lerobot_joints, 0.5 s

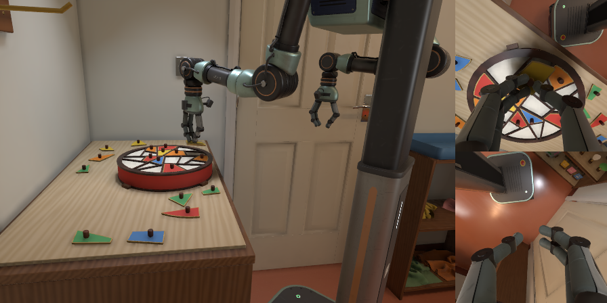R joints -45 -3 140 -2 -94 1, 181 -232 160, 0 0 -100, 100 -6 0, 25, tips 0 -22 146, 12 21 146, -12 21 146. L joints 9 -5 90 -5 -99 -10, 465 209 122, 0 0 -100, -98 18 0, 4, tips 0 11 145, 12 -11 147, -12 -8 146. Torso joints 939. Base. Camera -280 915 382, 61 -74 -29, -76 -65 3
{"right_j1.pos": -45.5, "right_j2.pos": -3.4, "right_j3.pos": 139.5, "right_j4.pos": -2.4, "right_j5.pos": -93.7, "right_j6.pos": 0.6, "right_grip.pos": 20, "right_thumb_x.pos": 0.0, "right_thumb_y.pos": -21.7, "right_thumb_z.pos": 145.6, "right_index_x.pos": 11.5, "right_index_y.pos": 20.8, "right_index_z.pos": 146.5, "right_middle_x.pos": -11.5, "right_middle_y.pos": 20.8, "right_middle_z.pos": 146.5, "left_j1.pos": 8.6, "left_j2.pos": -4.8, "left_j3.pos": 90.5, "left_j4.pos": -4.9, "left_j5.pos": -98.9, "left_j6.pos": -10.3, "left_grip.pos": 3, "left_thumb_x.pos": 0.0, "left_thumb_y.pos": 11.0, "left_thumb_z.pos": 145.4, "left_index_x.pos": 11.5, "left_index_y.pos": -11.5, "left_index_z.pos": 147.0, "left_middle_x.pos": -11.5, "left_middle_y.pos": -7.9, "left_middle_z.pos": 145.9, "t1.pos": 938.6, "forward.pos": 0.0, "left.pos": 0.0, "turn_left.pos": 0.0}

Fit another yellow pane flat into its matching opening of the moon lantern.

{"right_j1.pos": -45.5, "right_j2.pos": -3.5, "right_j3.pos": 139.5, "right_j4.pos": -2.4, "right_j5.pos": -93.8, "right_j6.pos": 0.6, "right_grip.pos": 20, "right_thumb_x.pos": 0.0, "right_thumb_y.pos": -22.0, "right_thumb_z.pos": 145.7, "right_index_x.pos": 11.5, "right_index_y.pos": 20.7, "right_index_z.pos": 147.2, "right_middle_x.pos": -11.5, "right_middle_y.pos": 20.7, "right_middle_z.pos": 147.2, "left_j1.pos": 8.0, "left_j2.pos": -4.7, "left_j3.pos": 89.7, "left_j4.pos": -4.7, "left_j5.pos": -97.7, "left_j6.pos": -5.1, "left_grip.pos": 0, "left_thumb_x.pos": 0.0, "left_thumb_y.pos": 6.6, "left_thumb_z.pos": 143.9, "left_index_x.pos": 11.5, "left_index_y.pos": -5.1, "left_index_z.pos": 144.9, "left_middle_x.pos": -11.5, "left_middle_y.pos": -6.4, "left_middle_z.pos": 145.4, "t1.pos": 938.6, "forward.pos": 0.1, "left.pos": 0.0, "turn_left.pos": 0.0}
